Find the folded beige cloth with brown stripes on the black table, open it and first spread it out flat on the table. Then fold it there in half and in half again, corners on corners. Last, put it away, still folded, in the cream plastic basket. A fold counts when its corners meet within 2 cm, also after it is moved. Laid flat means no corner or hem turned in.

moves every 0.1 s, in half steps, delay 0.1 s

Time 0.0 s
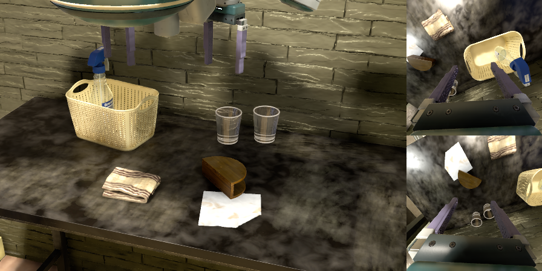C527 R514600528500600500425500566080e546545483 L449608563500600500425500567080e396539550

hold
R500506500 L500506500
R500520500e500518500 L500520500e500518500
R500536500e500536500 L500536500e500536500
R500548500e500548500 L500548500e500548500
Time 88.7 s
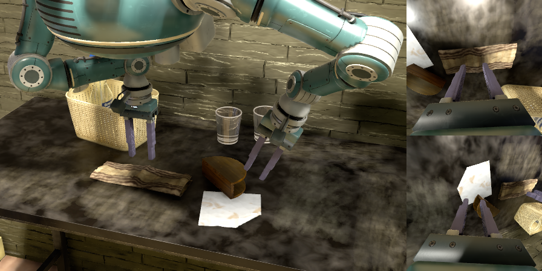C527 R531646490467592521416461538028e564559434 L469654519501600499406501533040e414592499

L589508479507500519500
L576520483506500511500
L557526486503500505500
L540524491
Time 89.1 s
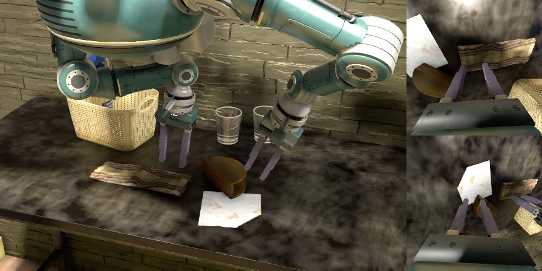C527 R531646490467592521416461538028e564559434 L487657515488599504406487532040e441595499

L523518494
L511510498
hold
hold
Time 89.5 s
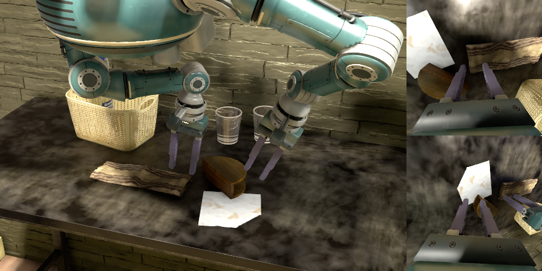C527 R531646490467592521416461538028e564559434 L491660514488599504406488532040e444595499

hold
L500516500500500500495
L502532498
L502538498
L502536500
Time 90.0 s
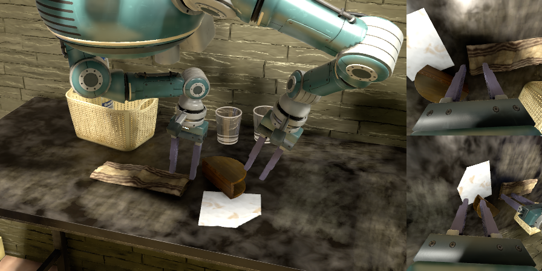C527 R531646490467592521416461538028e564559434 L491664514488599504406487532040e444595500

L502534500
L502528500
L500516498
hold
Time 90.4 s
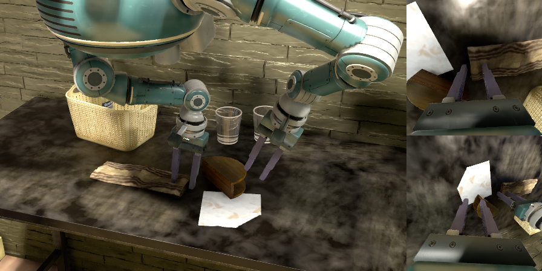C527 R531646490467592521416461538028e564559434 L491670514488599504406487532035e446595501

hold
L500500500500500500495
hold
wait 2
L500500500500500500495
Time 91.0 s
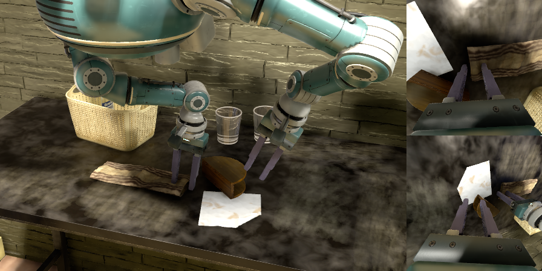C527 R531646490467592521416461538028e564559434 L491670514488599504406488532030e446595501

hold
L500500500500500500495
hold
L500500500498500500495
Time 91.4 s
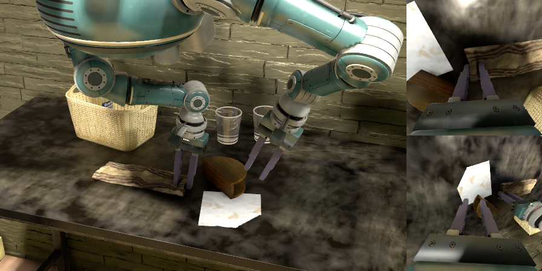C527 R531646490467592521416461538028e564559434 L491670514488599504406487532021e446595501

hold
L500500500500500500495
hold
L500500500500500500497
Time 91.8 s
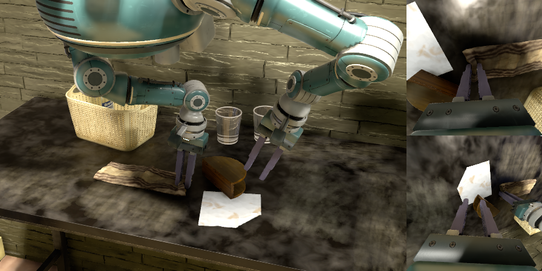C527 R531646490467592521416461538028e564559434 L491670514488599504406488532012e446595501

hold
L500500500500500500497
hold
hold
hold
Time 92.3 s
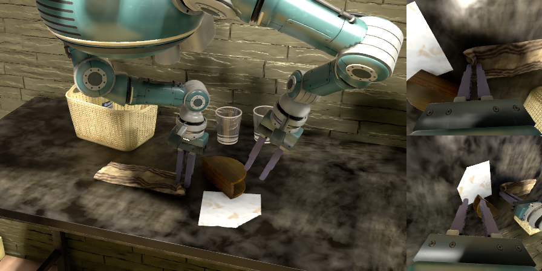C527 R531646490467592521416461538028e564559434 L491670514488599504406487532010e446595501

L489488504500500498500
L478472508
L459454513
L448442517498500498500
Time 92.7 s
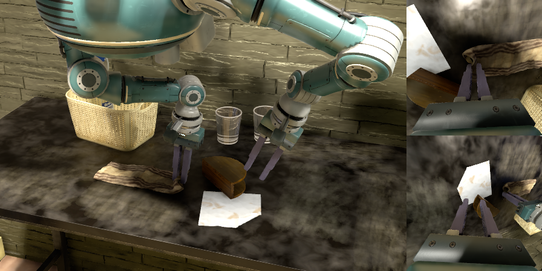C527 R531646490467592521416461538028e564559434 L488666515489599504406488532010e443595500

L439436522
L435436523498500498500
L433436524498500498500
L431442524499500496500
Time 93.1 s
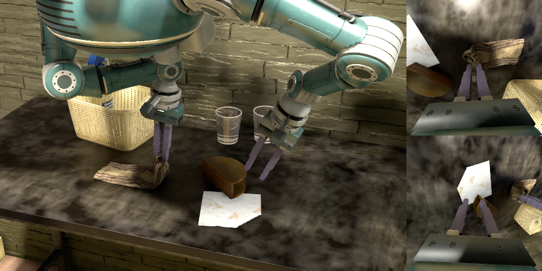C527 R531646490467592521416461538028e564559434 L476653519492600503406491532010e430596499

L428466526499500496500
L428496526497500493500
L433524524497500493500
L435538523497500491500
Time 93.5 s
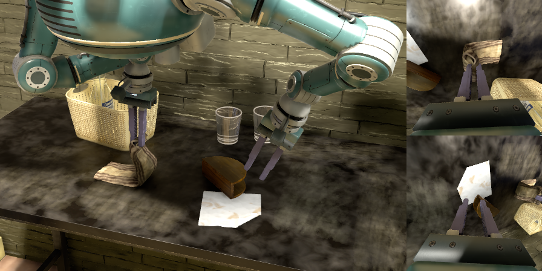C527 R531646490467592521416461538028e564559434 L462648524497600501405496532010e416593500

L446542519497500493500e440474506
L454540516499500494500
L463540514499500494500
L463540512499500494500
